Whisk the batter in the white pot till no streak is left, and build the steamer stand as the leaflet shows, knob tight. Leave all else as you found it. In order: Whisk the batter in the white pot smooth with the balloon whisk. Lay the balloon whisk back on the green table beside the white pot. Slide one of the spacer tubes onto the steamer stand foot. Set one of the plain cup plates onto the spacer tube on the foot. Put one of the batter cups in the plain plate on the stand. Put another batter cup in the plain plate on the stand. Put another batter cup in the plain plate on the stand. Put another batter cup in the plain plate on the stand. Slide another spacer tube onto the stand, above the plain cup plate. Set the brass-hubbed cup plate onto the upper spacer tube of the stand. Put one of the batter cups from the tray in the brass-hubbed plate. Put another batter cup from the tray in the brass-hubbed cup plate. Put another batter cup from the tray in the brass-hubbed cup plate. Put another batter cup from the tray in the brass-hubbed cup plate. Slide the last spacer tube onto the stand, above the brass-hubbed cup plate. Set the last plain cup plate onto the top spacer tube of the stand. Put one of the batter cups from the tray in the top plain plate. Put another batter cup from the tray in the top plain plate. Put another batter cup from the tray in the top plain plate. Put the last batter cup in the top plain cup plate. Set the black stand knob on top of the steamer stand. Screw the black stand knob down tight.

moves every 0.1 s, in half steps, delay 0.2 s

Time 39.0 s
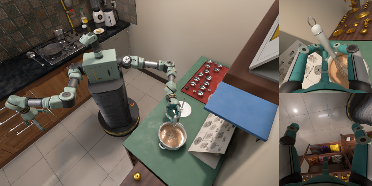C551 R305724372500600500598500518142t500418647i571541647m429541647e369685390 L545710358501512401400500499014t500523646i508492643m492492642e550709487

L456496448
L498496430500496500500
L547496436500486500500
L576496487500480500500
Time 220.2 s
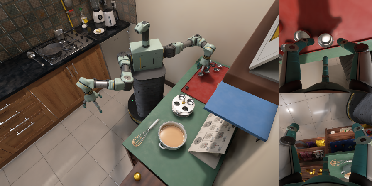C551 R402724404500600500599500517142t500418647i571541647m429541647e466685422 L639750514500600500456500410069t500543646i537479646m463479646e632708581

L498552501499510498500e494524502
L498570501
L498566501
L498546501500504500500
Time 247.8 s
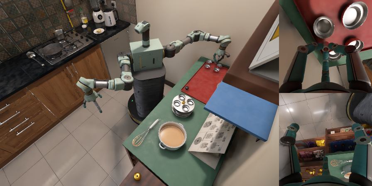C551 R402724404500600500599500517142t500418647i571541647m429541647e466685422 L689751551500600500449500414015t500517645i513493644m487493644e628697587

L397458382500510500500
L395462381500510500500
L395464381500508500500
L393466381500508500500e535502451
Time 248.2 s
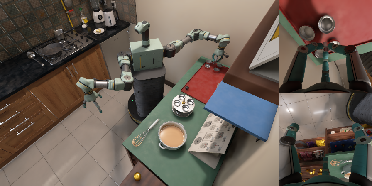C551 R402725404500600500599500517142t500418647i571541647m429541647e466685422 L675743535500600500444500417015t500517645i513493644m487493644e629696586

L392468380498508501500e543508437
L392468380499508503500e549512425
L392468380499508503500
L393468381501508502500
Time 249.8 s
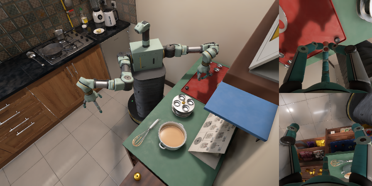C551 R402724404500600500599500517142t500418647i571541647m429541647e466685422 L613727462500600501431501428015t500517645i513493644m487493644e648693513

L392472380500508500500
L392470380500508500500
L393470381500508500500
L393472381498508501500
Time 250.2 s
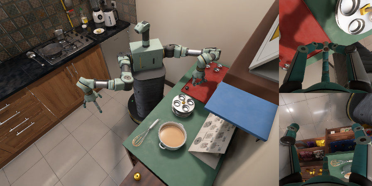C551 R402724404500600500599500517142t500418647i571541647m429541647e466685422 L598723444500600501428500430015t500517645i513493644m487493644e639688490

L399474388498508501500
L410476399498508501500e412466400
L431480423
L457486452
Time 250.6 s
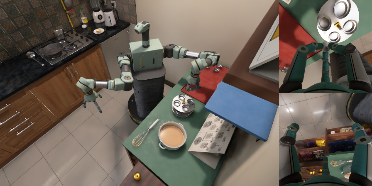C551 R401725404500600500599500517142t500418647i571541647m429541647e466685422 L582719426500600501425501433015t500517645i513493644m487493644e627684471

hold
hold
L498498501
hold
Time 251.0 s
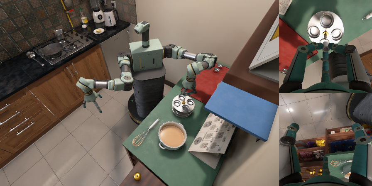C551 R401725404500600500599500517142t500418647i571541647m429541647e466684422 L575717418500600501424500435015t500517645i513493644m487493644e621681466

L499498503
L501504502
L506514500
L508526499
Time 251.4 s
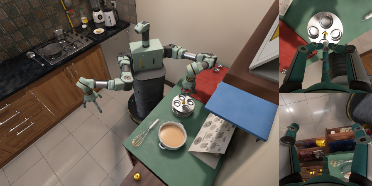C551 R401724404500600500599500517142t500418647i571541647m429541647e466684422 L575718418500600500424500435015t500517645i513493644m487493644e621681466

L506534500
L503538501
L501540502
L499540503
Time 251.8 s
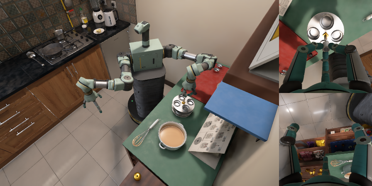C551 R401725404500600500599500517142t500418647i571541647m429541647e466685422 L576721417500600500424500435015t500517645i513493644m487493644e622684466

L499540503
L499546503
L501556504
L501558502
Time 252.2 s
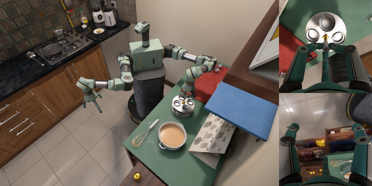C551 R401725404500600500599500517142t500418647i571541647m429541647e466684422 L576728417500600500424500435015t500517645i513493644m487493644e623689466

L501552502
L501536502497500499500
hold
hold
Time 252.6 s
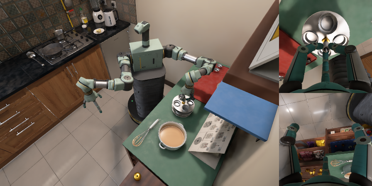C551 R401724404500600500599500517142t500418647i571541647m429541647e466685422 L576736418500600501424500435015t500517645i513493644m487493644e624694467

hold
L500500500500500500500
hold
hold
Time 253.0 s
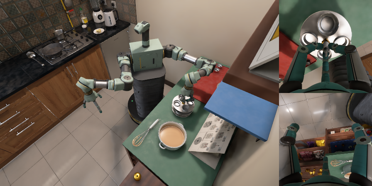C551 R401725404500600500599500517142t500418647i571541647m429541647e466685422 L576738418500600500424500435015t500517645i513493644m487493644e624695467

Lt500490495i488507493m511507494
Lt500501500i500501500m501500500
Lt500502500i501500500m499499500
Lt500503500i502499500m499499500
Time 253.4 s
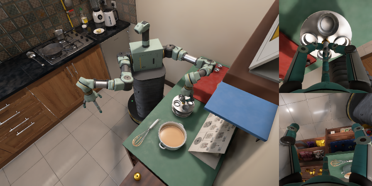C551 R401725404500600500599500517142t500418647i571541647m429541647e466685422 L576738418500600500424500435016t500517645i513492644m486492644e624695467

Lt500503500i503498500m498499500
Lm498499499
Lt500501500i502499500
hold
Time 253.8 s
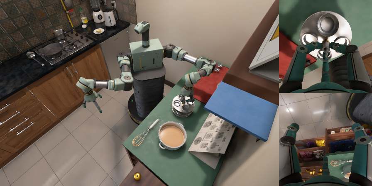C551 R401725404500600500599500517142t500418647i571541647m429541647e466685422 L576738417500600500424500435023t500521645i516491645m483491645e624695467

L499490503t500502501i503498501m498499501
L501480502t500503501i504498501m497498502
L501458502t500503501i504498501m496498502
L501430502t500503501i503498501m497498501
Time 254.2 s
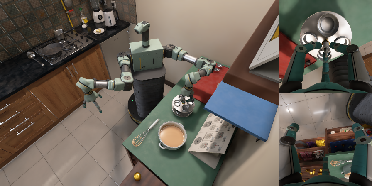C551 R401725404500600500599500517142t500418647i571541647m429541647e466685422 L576738417500600500424500435027t500522645i518489645m481490645e624695467

L518416515t500505501i505497501m495497501
L545416535502502499500
L577438559502504499500e549468563
L601466578
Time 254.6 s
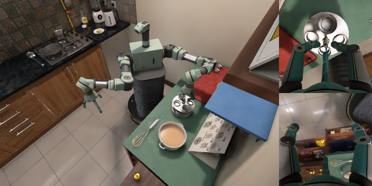C551 R401725404500600500599500517142t500418647i571541647m429541647e466684422 L577729418500600500424500435037t500527647i523487646m477487646e624687468

L614498586500506500500
L619524587
L620542584500506500500
L617554583
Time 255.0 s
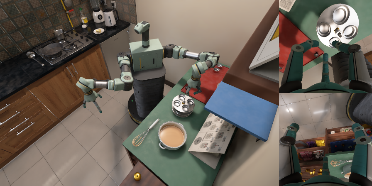C551 R401724404500600500599500517142t500418647i571541647m429541647e466684422 L591724428500600500422500437041t500529647i525486646m475486647e635686483

L618560578500506500500
L617564577
L620564573502504499500
L622562571502504499500
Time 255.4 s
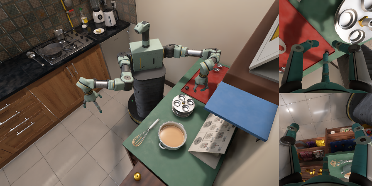C551 R401724404500600500599500517142t500418647i571541647m429541647e466685422 L609732440500600500421500439041t500529647i525486646m475486647e644692501

L626558565502504499500
L629554562500504500500
L634548558499504498500
L637542554499504498500
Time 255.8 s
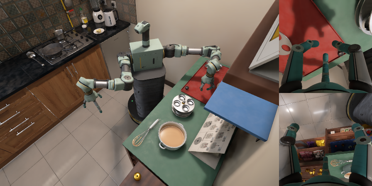C551 R402724404500600500599500517142t500418647i571541647m429541647e466685422 L628742450500600501419500441041t500529647i525486646m475486647e648696518

L640534551499504498500
L643526548499504498500
L644522545499504498500
L647518542499504498500
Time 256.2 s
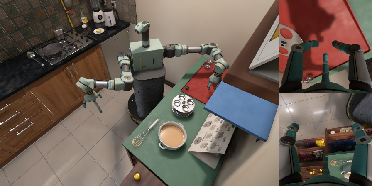C551 R402724404500600500599500517142t500418647i571541647m429541647e466685422 L648748458500600500418500442041t500529647i525486646m475486647e649698528

L647516540499504498500
L649512540500504500500
L639510537501504497500
L625506533501504497500
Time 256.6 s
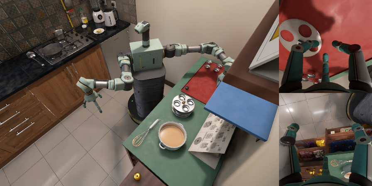C551 R402724404500600500599500517142t500418647i571541647m429541647e466685422 L670752463499600500417500444041t500529647i525486646m475486647e649698530

L594504525501504497500
L559500517
L527498509
hold
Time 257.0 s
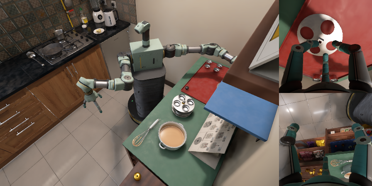C551 R402724404500600500599500517142t500418647i571541647m429541647e466685422 L689753468499600501416500446041t500529647i525486646m475486647e649698526

hold
hold
hold
hold
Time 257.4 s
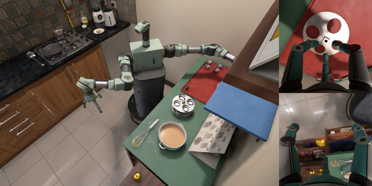C551 R402724404500600500599500517142t500418647i571541647m429541647e466685422 L691753469500600501416500446041t500529647i525486646m475486647e649698525

hold
L496496499
hold
hold
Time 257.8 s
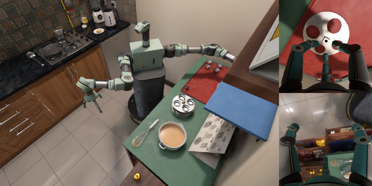C551 R402724404500600500599500517142t500418647i571541647m429541647e466685422 L691753469500600501416500446041t500529647i525486646m475486647e649698525

hold
hold
L497524503498500501500
L497552503
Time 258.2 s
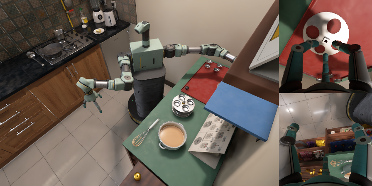C551 R402724404500600500599500517142t500418647i571541647m429541647e466685422 L691753468500600501416500446041t500529647i525486646m475486647e649698525

L498570505
L497568503
L497546503
hold
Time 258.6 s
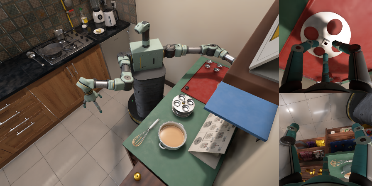C551 R402724404500600500599500517142t500418647i571541647m429541647e466685422 L691761469500600500416500446041t500529647i525486646m475486647e649700526

hold
Lt500495500i497502500m504502500
Lt500491500i493504500m507504500
Lt500493498i492505497m508505497
